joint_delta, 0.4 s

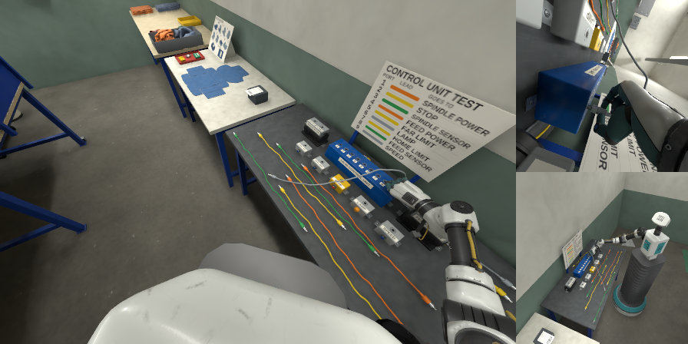R joints 15 40 67 108 -40 -151, 581 -457 115, 90 -24 -36, 26 96 3, 3, tips 18 34 107, 18 58 108, 7 46 62, -10 43 56, -22 42 51. Torso joints 438. Base. Head 15 54. Camera 62 13 731, 56 15 -81, 25 -97 0

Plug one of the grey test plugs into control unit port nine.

R504500487511494489497t503518489i504482488m500500500r500500499l500500500 B500500500
